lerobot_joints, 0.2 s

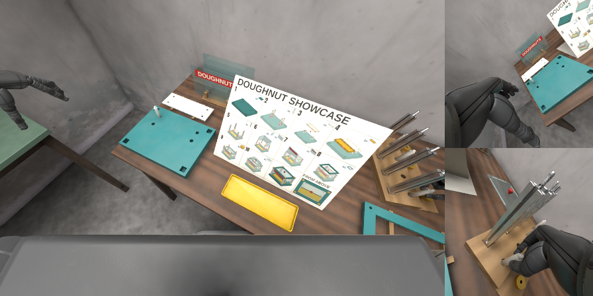R joints 91 117 -115 90 120 -37 -50, 274 -627 73, 1 0 -100, 100 5 1, 4, tips 13 25 104, 13 48 105, 5 37 61, -9 34 53, -18 33 48. L joints 135 102 -110 118 98 -79 -6, 392 409 297, 0 0 -100, -91 42 0, 81, tips 13 10 103, 18 -89 104, 3 -90 105, -11 -90 102, -24 -88 86. Torso joints 700. Base. Head 0 58. Camera 119 -1 576, 52 0 -85, 0 -100 0
{"right_j1.pos": 91.3, "right_j2.pos": 117.4, "right_j3.pos": -114.6, "right_j4.pos": 89.5, "right_j5.pos": 120.4, "right_j6.pos": -37.3, "right_j7.pos": -50.3, "right_grip.pos": 5, "right_thumb_x.pos": 12.6, "right_thumb_y.pos": 25.4, "right_thumb_z.pos": 104.1, "right_index_x.pos": 13.4, "right_index_y.pos": 47.9, "right_index_z.pos": 105.0, "right_middle_x.pos": 5.5, "right_middle_y.pos": 36.6, "right_middle_z.pos": 60.6, "right_ring_x.pos": -8.6, "right_ring_y.pos": 33.7, "right_ring_z.pos": 53.4, "right_little_x.pos": -17.9, "right_little_y.pos": 32.6, "right_little_z.pos": 48.4, "left_j1.pos": 135.2, "left_j2.pos": 102.0, "left_j3.pos": -110.2, "left_j4.pos": 117.6, "left_j5.pos": 98.1, "left_j6.pos": -78.8, "left_j7.pos": -6.5, "left_grip.pos": 100, "left_thumb_x.pos": 12.7, "left_thumb_y.pos": 10.4, "left_thumb_z.pos": 103.3, "left_index_x.pos": 17.7, "left_index_y.pos": -89.0, "left_index_z.pos": 104.2, "left_middle_x.pos": 3.4, "left_middle_y.pos": -89.5, "left_middle_z.pos": 105.2, "left_ring_x.pos": -10.5, "left_ring_y.pos": -90.1, "left_ring_z.pos": 102.1, "left_little_x.pos": -23.7, "left_little_y.pos": -87.9, "left_little_z.pos": 85.7, "t1.pos": 700.2, "forward.pos": 0.0, "left.pos": 0.0, "turn_left.pos": 0.0, "pan.pos": 0.0, "tilt.pos": 58.3}

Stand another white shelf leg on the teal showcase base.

{"right_j1.pos": 88.7, "right_j2.pos": 118.9, "right_j3.pos": -108.6, "right_j4.pos": 91.5, "right_j5.pos": 118.6, "right_j6.pos": -40.4, "right_j7.pos": -47.2, "right_grip.pos": 0, "right_thumb_x.pos": 12.7, "right_thumb_y.pos": 32.5, "right_thumb_z.pos": 102.3, "right_index_x.pos": 14.1, "right_index_y.pos": 42.8, "right_index_z.pos": 103.3, "right_middle_x.pos": 5.5, "right_middle_y.pos": 36.6, "right_middle_z.pos": 57.7, "right_ring_x.pos": -8.6, "right_ring_y.pos": 33.7, "right_ring_z.pos": 52.1, "right_little_x.pos": -17.1, "right_little_y.pos": 33.1, "right_little_z.pos": 47.3, "left_j1.pos": 135.2, "left_j2.pos": 102.0, "left_j3.pos": -110.2, "left_j4.pos": 117.6, "left_j5.pos": 98.1, "left_j6.pos": -78.8, "left_j7.pos": -6.5, "left_grip.pos": 100, "left_thumb_x.pos": 12.7, "left_thumb_y.pos": 10.4, "left_thumb_z.pos": 103.3, "left_index_x.pos": 17.7, "left_index_y.pos": -89.0, "left_index_z.pos": 104.2, "left_middle_x.pos": 3.4, "left_middle_y.pos": -89.5, "left_middle_z.pos": 105.2, "left_ring_x.pos": -10.5, "left_ring_y.pos": -90.1, "left_ring_z.pos": 102.1, "left_little_x.pos": -23.7, "left_little_y.pos": -87.9, "left_little_z.pos": 85.7, "t1.pos": 700.3, "forward.pos": -0.1, "left.pos": -0.1, "turn_left.pos": 0.0, "pan.pos": 0.0, "tilt.pos": 58.3}
